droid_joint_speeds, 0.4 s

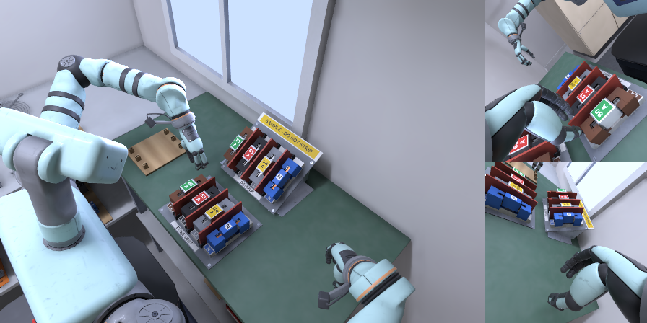R joints 73 114 -54 111 -68 66 128, 459 -366 151, 0 0 -100, 67 74 0, 37, tips 12 14 104, 18 64 105, 3 65 105. L joints 111 76 -83 118 -68 62 127, 433 96 132, -1 -2 -100, 5 100 -2, 20, tips 13 -23 105, 18 -55 105, 3 -56 106. Torso joints 157. Base. Camera 145 -424 803, 44 49 -76, 74 -67 0

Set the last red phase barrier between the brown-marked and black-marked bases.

[0.00, 0.00, 0.00, 0.00, 0.00, 0.00, -0.01, 0.54, 0.000, 0.000, 0.000, 0.000, 0.000, 0.000, 0.000, 0.000, 0.000, -0.04, 0.27, 0.04, -0.26, 0.09, 0.43, -0.60, 0.75, 0.000, 0.000, 0.000, 0.000, 0.000, 0.000, 0.000, 0.000, 0.000, 0.000, 0.000, 0.000, 0.000]
